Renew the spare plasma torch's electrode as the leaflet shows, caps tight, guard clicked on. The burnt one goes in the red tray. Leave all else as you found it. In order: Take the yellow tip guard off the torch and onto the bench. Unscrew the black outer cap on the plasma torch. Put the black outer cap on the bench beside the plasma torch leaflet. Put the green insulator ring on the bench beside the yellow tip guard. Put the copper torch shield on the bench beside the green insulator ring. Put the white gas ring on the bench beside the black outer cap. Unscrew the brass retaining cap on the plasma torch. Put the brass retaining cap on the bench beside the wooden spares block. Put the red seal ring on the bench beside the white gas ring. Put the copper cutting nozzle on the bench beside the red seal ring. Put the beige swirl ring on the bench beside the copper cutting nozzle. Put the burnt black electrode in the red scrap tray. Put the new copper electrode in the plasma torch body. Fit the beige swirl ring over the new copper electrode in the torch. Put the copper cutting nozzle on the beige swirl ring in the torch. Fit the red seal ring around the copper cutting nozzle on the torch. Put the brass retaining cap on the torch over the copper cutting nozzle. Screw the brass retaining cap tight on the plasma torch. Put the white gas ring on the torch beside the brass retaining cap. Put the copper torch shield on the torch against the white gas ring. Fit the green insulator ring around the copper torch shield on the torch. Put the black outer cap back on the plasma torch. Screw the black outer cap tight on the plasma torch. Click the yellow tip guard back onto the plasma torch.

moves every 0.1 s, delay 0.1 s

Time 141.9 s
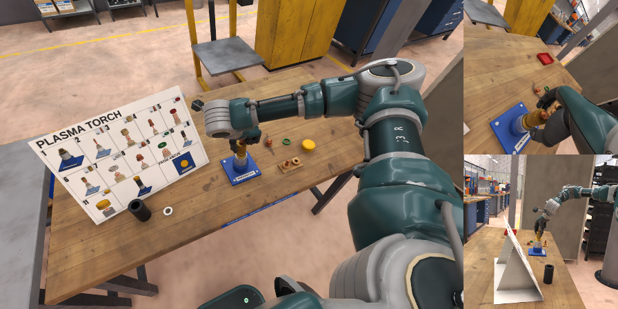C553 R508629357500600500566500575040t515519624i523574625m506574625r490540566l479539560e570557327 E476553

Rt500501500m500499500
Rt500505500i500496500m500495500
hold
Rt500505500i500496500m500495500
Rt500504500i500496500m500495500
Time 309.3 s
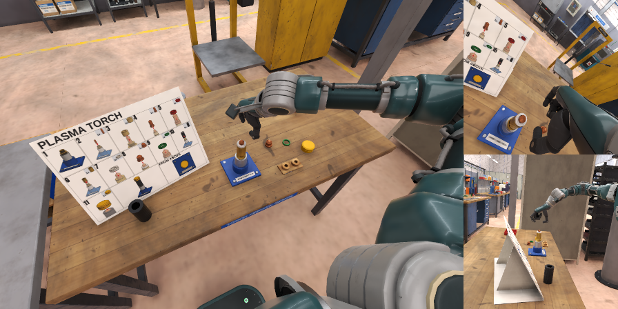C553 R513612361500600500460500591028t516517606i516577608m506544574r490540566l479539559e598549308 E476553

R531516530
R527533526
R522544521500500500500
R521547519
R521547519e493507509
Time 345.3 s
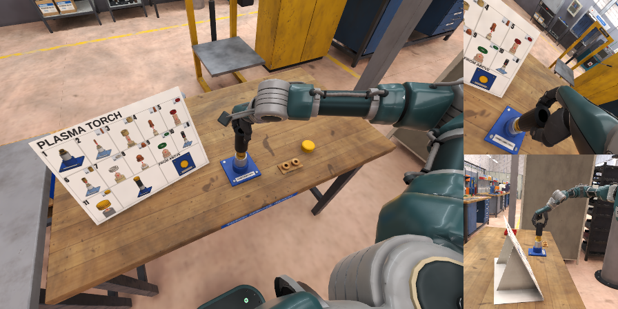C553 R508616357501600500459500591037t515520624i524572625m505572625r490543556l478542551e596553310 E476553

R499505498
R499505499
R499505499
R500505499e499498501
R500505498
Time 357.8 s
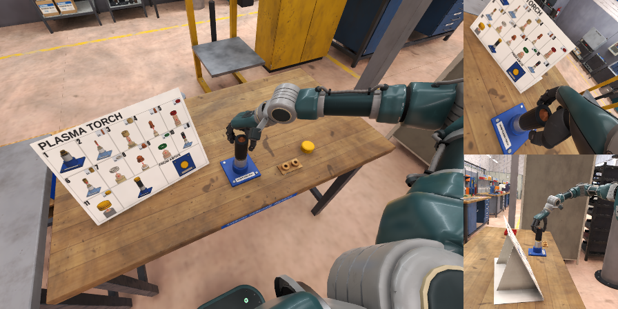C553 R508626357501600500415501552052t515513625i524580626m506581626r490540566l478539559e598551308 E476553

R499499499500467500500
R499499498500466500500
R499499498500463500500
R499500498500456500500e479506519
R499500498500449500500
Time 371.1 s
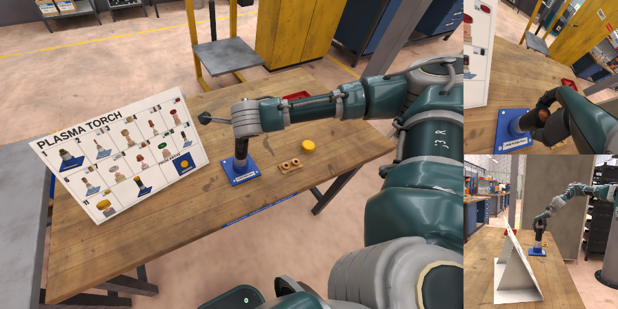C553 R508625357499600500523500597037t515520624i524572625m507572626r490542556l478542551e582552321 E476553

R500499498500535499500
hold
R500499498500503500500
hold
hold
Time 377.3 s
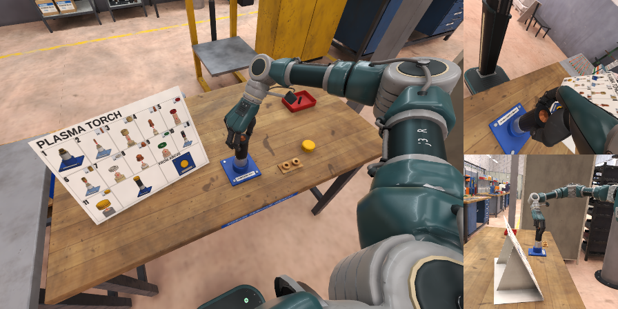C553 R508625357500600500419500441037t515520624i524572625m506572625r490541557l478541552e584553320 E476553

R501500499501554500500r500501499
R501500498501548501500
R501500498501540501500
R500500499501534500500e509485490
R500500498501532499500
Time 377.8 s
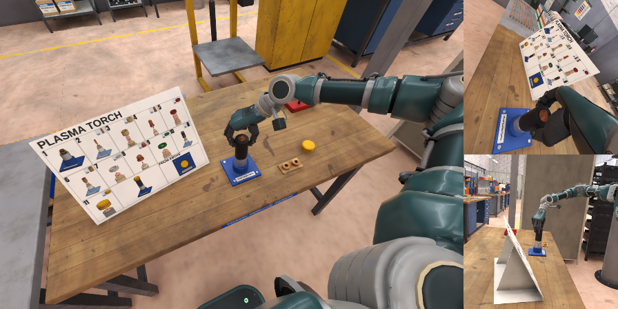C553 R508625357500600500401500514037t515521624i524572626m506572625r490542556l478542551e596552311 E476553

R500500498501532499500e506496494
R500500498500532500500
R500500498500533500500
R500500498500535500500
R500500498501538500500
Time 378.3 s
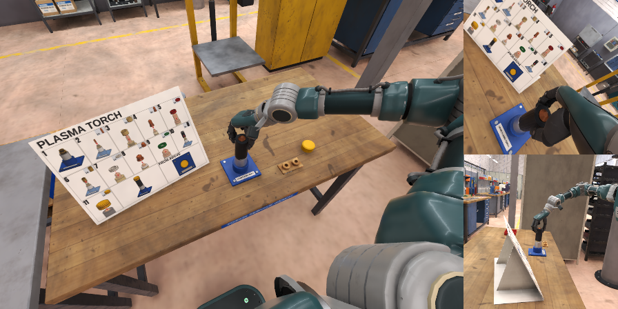C553 R508625357500600500425500566037t515520624i524572626m506572625r490542556l478542551e598549308 E476553

R500500499501542500500
R499500499500547500500e475500522
R499499499500552500500
R499499499500554499500
R499499499500554499500
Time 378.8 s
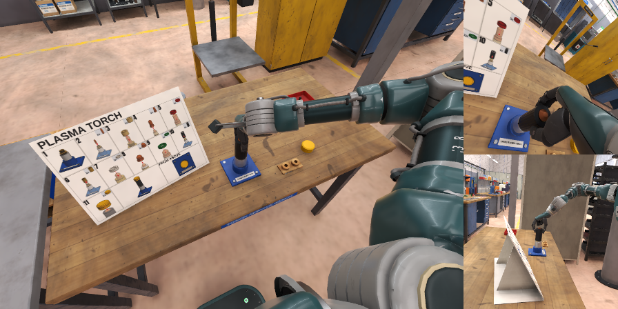C553 R508625357499600500502500600037t516520625i524572626m506572625r490542556l478542551e584552320 E476553

R499499499500554500500e456505526
R499499498500546500500i498489497m500489497r499501500
R499499498500526499500
R499499498500509499500
hold
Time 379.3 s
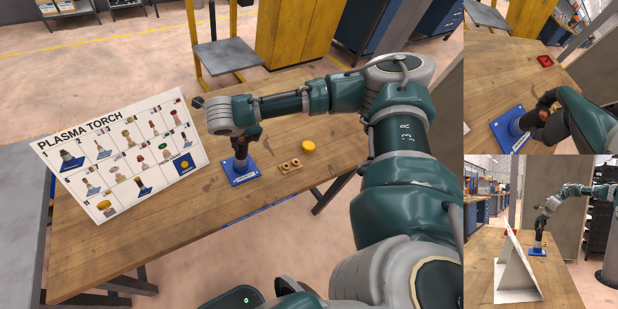C553 R509626357500600500566500575037t514520625i524571625m506572626r490543556l478542551e570554327 E476553

hold
Rt503514497i499493498m500493498
R499499499500499500500t500502500i500499500m500499500
R499499499500496500500t500499500i500501500m500501500
R499499499500492500500t500499500i500501500m500501500
R499500499500480500500t500498500i500502500m500502500
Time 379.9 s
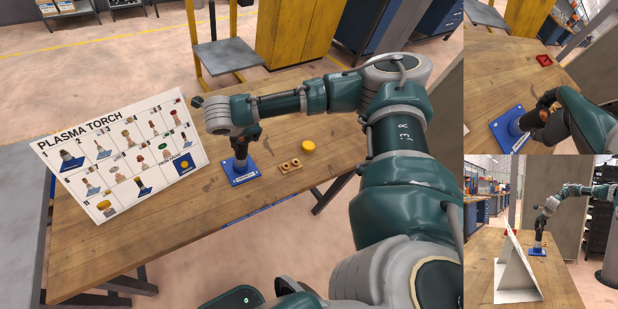C553 R508626357500600500565500576039t514519625i524573625m506573626r489543556l478542551e570554327 E476553

R499500499500466500500t500498500i500502500m500502500
R500499498500458500500t500493500i500507500m500508499r500499502l500499502
R500499498500456500500t501495500m500506499r500499503l500499503
R500500498500455500500t501497500r500498506l501497504
R500500499500454500500i499501500r500499504l501499505
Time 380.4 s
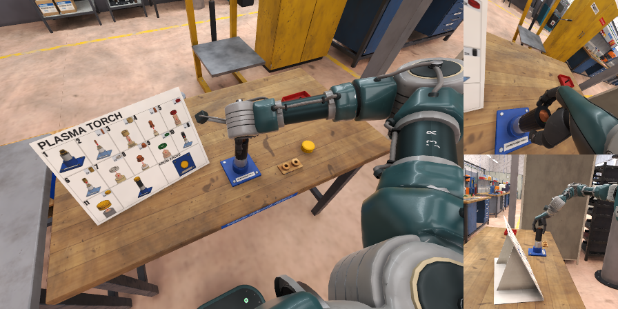C553 R508626357500600500506500600053t515512625i524580625m506581625r490542559l478541553e587553318 E476553

R500499499500454500500t500501500r500500504
R500499499500455501500r500500502l500500503
R500499499500459501500r500500502
R499500499500463501500m500499500r500500502l500500502
R499499499500471501500r500500502
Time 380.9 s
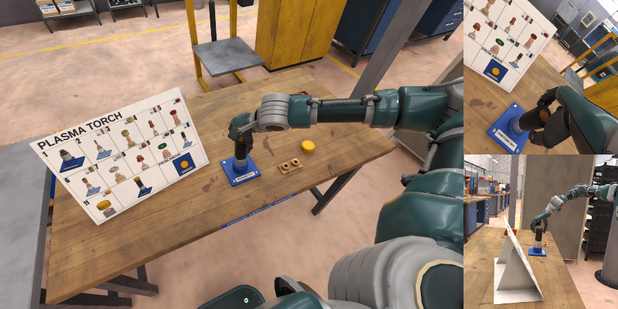C553 R508626357501600500439501579052t515513625i523580625m506581625r490541564l478539558e597553309 E476553

R499499499500485501500l501500501
Rr500499501e498490500
hold
R499498499
hold
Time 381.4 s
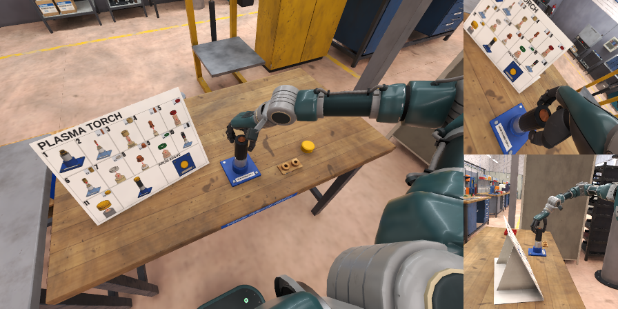C553 R508626357500600500421500561052t515513625i523580625m506580625r490541566l479539559e597550309 E476553

Rt500505500i500495500m500495500
hold
Rt500505500i500495500m500495500
Rt500505500i500495500m500495500
Ri500495500m500495500
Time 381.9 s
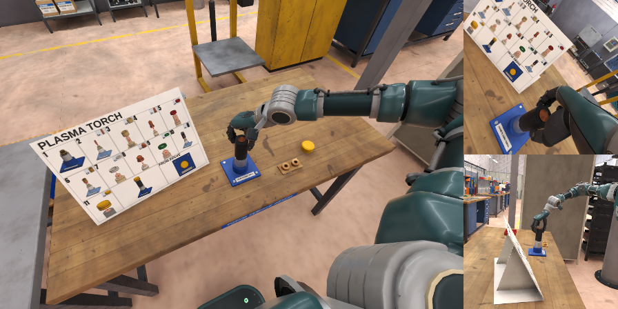C553 R508626357500600500421500561041t515518625i523574625m506574625r490540566l479539559e597550309 E476553

Rt500500499i500495500m500495500
Rt500506499i500498500m500498500
Rt501513498i500495499m500496499r500500497l500500498
Rt502520496i499493498m500494497
Rm500493497r500500497l501500497
Rt501519496i499490498m500491497r500500497
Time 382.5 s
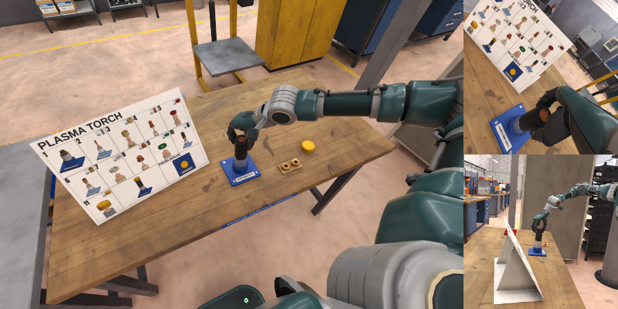C553 R508626357500600500421500561037t515520624i524573625m506573625r490540563l479539558e597550308 E476553

Rt501518496l501501498
Rr500500497l501501498
hold
Rr500501497l500500498
R499499499500503500500t502527493i498486497m500487496l500500498
R500499499500509500500t504536488i498481495m500482494r500501497
R500500499501515500500t504537487l500501498
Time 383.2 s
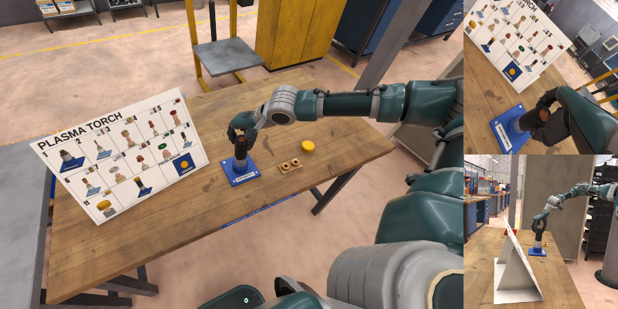C553 R508626357500600500423500564037t514520624i524572625m506572625r490541558l479540553e597550309 E476553

R500500499501518500500t505538487i497481495m499481494r500501498
R500499499500519500500m499481493
R500499499500519499500
R501499500500519499500t509537487r500501499l500501499
R501499499501519500500e495498505
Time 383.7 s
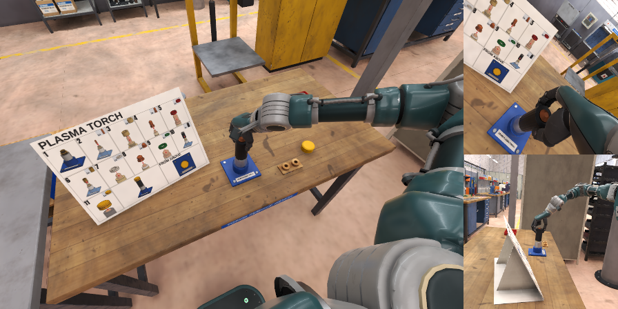C553 R508626357500600500449500586036t511521624i524571625m507572625r490542556l478541551e596552310 E476553

R501499499501517500500t511538486
R501499499500512500500
R501499500500508500500
R501499499500507500500
R501499499500507499500t512538486
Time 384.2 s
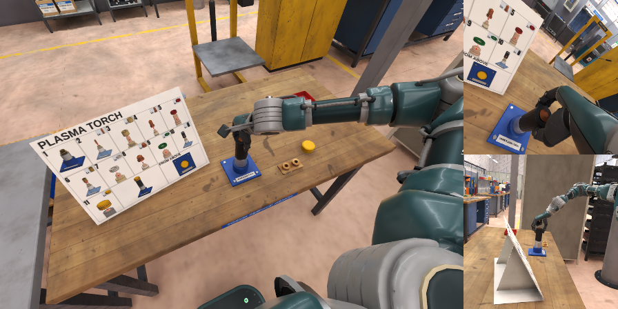C553 R508626357499600500465500594035t511521624i524571625m507572625r490543556l478542551e594551312 E476553

R501499499500507499500
R501499499500507499500
R501499499500508500500t513538486i497481494
R500499498500499500500
Rt515538486m498480492
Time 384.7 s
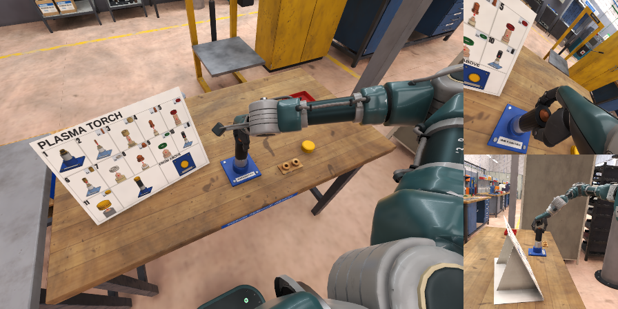C553 R508626357500600500475500597035t510521624i525571625m507572625r490543556l478542551e592551314 E476553

hold
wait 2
R499499499t512529491i496485496m500485495
R499498499500500500500t504510499i499495499m500495499
R499498498500499500500t500499500i500501500m500501500
R499499498500499500500t500499500i500501500m500501500
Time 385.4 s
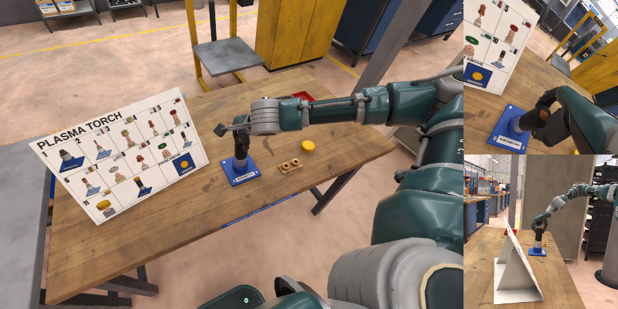C553 R508626357500600500469500595036t512521624i525572625m506572625r490543556l478542551e593551313 E476553

R499499498t500499500i500502500m500502500
Rt501498500i500502500m500502500
Rt501494500i500505500m500505500r500499502l500499501
Rt502490500i499510500m500510500l501497503
Rt502492500i499508500r500499505l500499504
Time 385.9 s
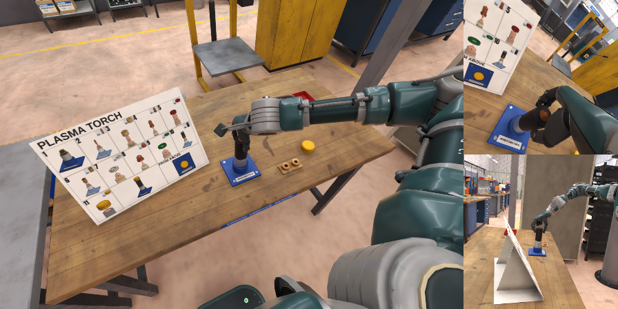C553 R508625357500600500469500595047t512516625i526577626m506578626r490542557l478541551e593551313 E476553

Rt502496500i499505500m500504500l501498504
R499496499i499502500m500501500r500499507l500499505
R499489499501499500500t501499500
R499479498r500499504l500501503
R500470498500499500500l501500502
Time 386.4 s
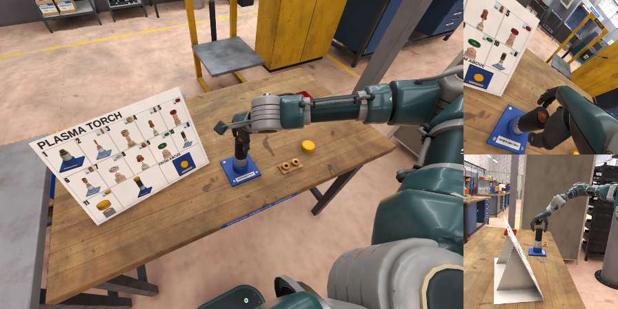C553 R508623357500600500468500595060t515509625i524584626m506584626r490541565l478539558e593551313 E476553

R503464500
R512463503500498500500
R525472507
R539490512
R546509515500499500500
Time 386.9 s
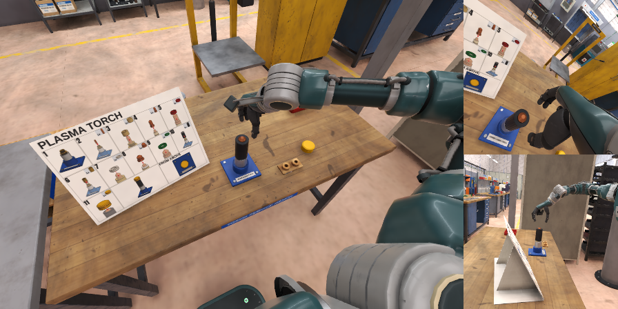C553 R517607360500600501466499594060t515509625i524584626m506584626r490540566l479539559e602549303 E476553

R546524515
R544531514500499499500
R543533514500499499500
R543532514500499500500
R544532514500499500500
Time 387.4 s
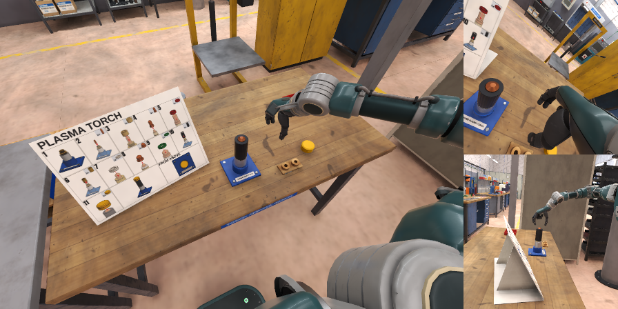C553 R540622369500600500464500593060t515509625i524584626m506584626r490540566l479539559e610554292 E476553

R544533513500499500500
R544533513501499500500
R543532514501499500500
R543532514501499500500
R541530514500499500500
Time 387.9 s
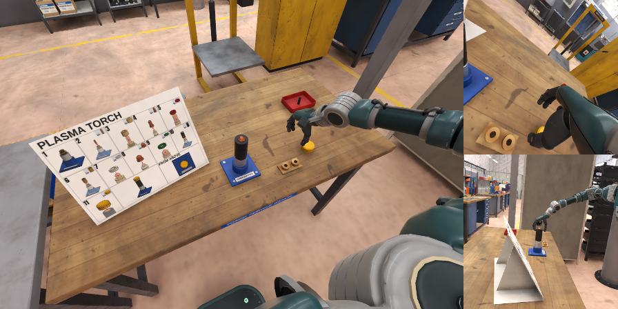C553 R561638376500600500462500593060t515509625i524584626m506584626r490540566l479539559e611555290 E476553

R538528512500499499500
R531524509501499499500
R521520506
R511515503
R503508500
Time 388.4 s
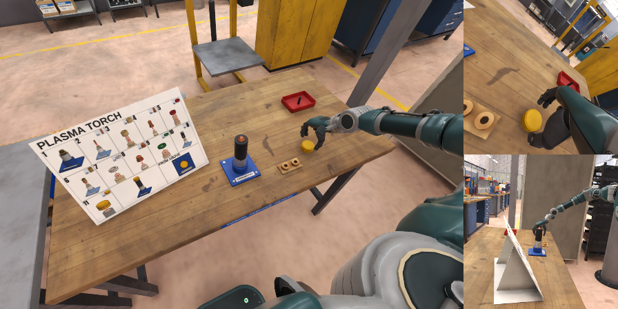C553 R577651382500600500461500592060t515509625i524584626m506584626r490540566l479539559e609557294 E476553

R499503498
R499500497500500500500
hold
hold
hold
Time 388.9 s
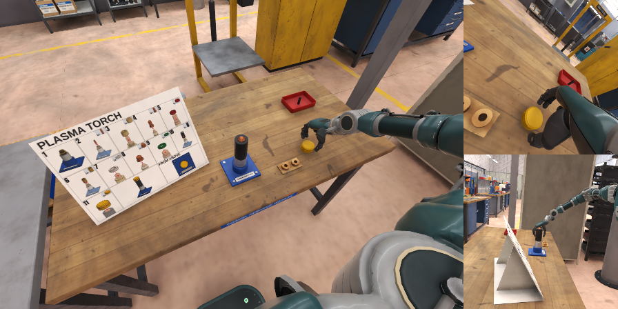C553 R578653382500600500461500592060t515509625i524584626m506584626r490540566l479539559e608558295 E476553

hold
R498498498
R497498498
hold
R498498497
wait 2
R498503500
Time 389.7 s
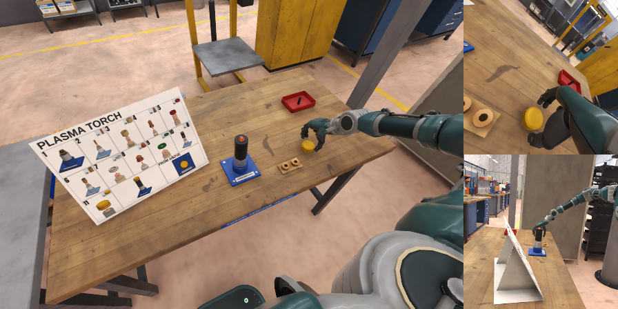C553 R578653382500600500461500592060t515509625i524584626m506584626r490540566l479539559e608557295 E476553

R498508501e494501510
R498513501e492502511
R498513500e493503509
R499511497500499500500
R498505497
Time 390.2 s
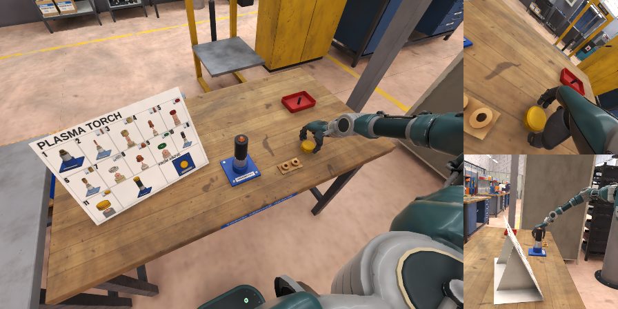C553 R578659382500600500461500592060t515509625i524584626m506584626r490540566l479539559e605559299 E476553

R499501498
R498499498
hold
hold
Rt500502500i500498500m500497500
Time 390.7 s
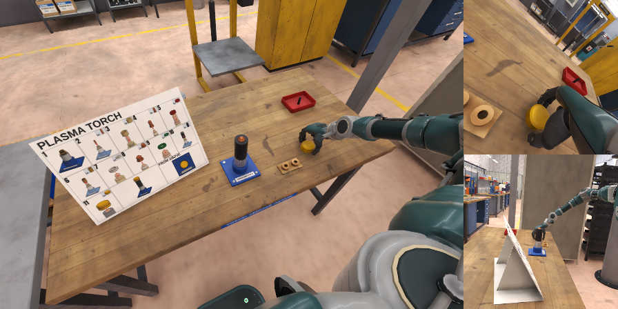C553 R578660382500600500460500592060t515509625i524584626m506584626r490540566l479539559e605559299 E476553

Rt500505500i500496500m500495500
Ri500496500m500495500
Rt500504500i500495500m500494500
Rt500504500i500495500m500494500
Rt500504500i500495500m500494500
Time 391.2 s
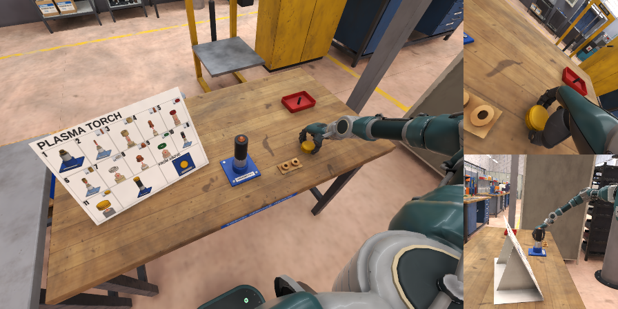C553 R577660382500600500460500592049t515514625i524579626m506578626r490540566l479539559e605559299 E476553

Rt500499500i500494500m500499500
Rt500501499i500499499m500498499
Rt501512498i499496499m500494498r500500499l500501499
Rt502523496i499492498m500490497r500500497l500500498
Rt502528494i499488498m500487496l501500497
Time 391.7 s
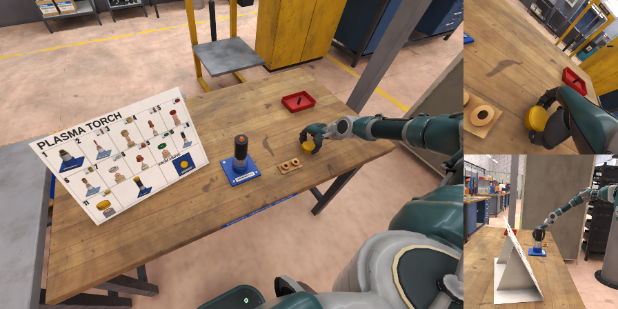C553 R578660382500600500460500592046t515515624i524576625m506575625r490540565l479539559e605559299 E476553

Rt501526495r500500497l501500497
Rt501526495i498486498m500486496r500500497
Rl500500498
Rr500500497l500500498
hold
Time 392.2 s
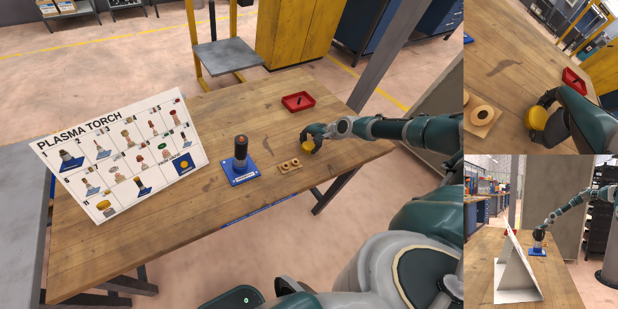C553 R578660382500600500460500592044t515516624i524575625m506574625r491540561l479539555e605559299 E476553

R493494496t502527494r500501497l500501498
R487488494
R479480491
R472474488r499501498l500501498
R464468486
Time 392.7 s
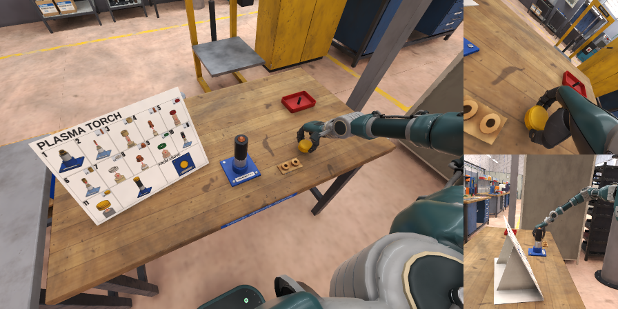C553 R570653380500600500460500592044t515516624i524575626m506574625r490541557l479540552e607556296 E476553

R460465484
R458463484r500502499l500501499
R458462484
R459463485
R459463485
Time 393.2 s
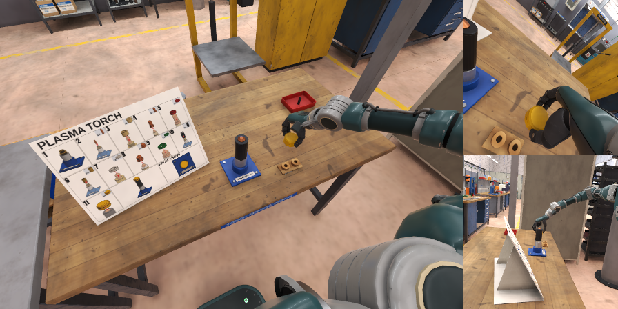C553 R550634372500600500460500592044t515516624i524575626m506574625r490543556l478542550e610555292 E476553

R458463484
R458462484
R458462484
R459463485
R457465484
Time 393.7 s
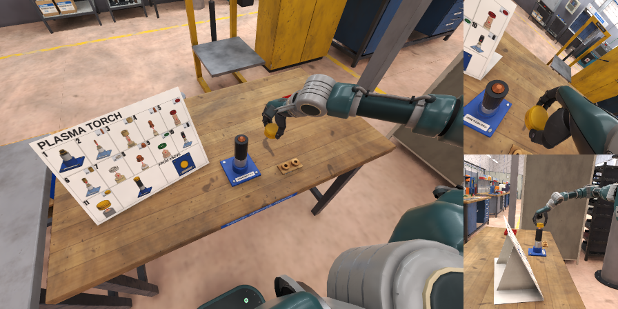C553 R529615365500600500460500592044t515516624i524575626m506574625r490543556l478542550e607552297 E476553

R456470483
R457485483
R461500485
R472511489
R483515493
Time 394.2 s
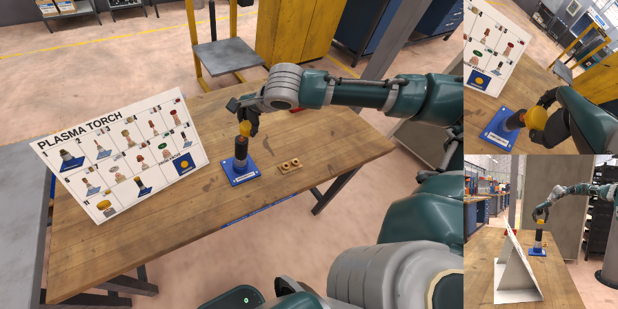C553 R510610358500600500460500591044t515516624i524575626m506574625r490543556l478542550e598549308 E476553

R493512496
hold
R500501498e501497499
hold
R499499499
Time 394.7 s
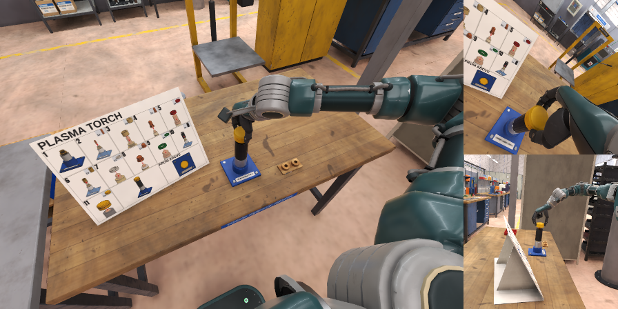C553 R508614357500600500460500591044t515516624i524575626m506574625r490543556l478542550e596550310 E476553

hold
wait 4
R500500499
hold
hold
hold
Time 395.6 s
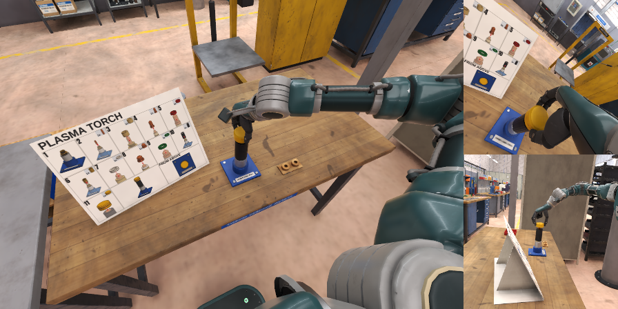C553 R508614357500600500460500591044t515516624i524575626m506574625r490543556l478542550e596550310 E476553

R500500498
hold
R500502498
R499503499
R499505499
R499505499
R500505498
